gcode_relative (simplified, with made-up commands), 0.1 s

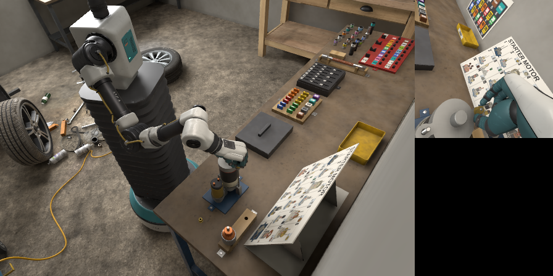R 588 -356 203, 13 0 -99, 94 32 13, 8, tips 16 31 124, 15 64 126, 7 42 68, -10 39 61, -22 40 55. Base. Camera 705 -924 970, -24 64 -73, 96 26 -10

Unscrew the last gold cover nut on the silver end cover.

G91 G1 X0.0 Y0.0 Z0.0 A0.3 B0.0 C-10.4 S8.7
M100 (middle) 0.0 0.9 1.8
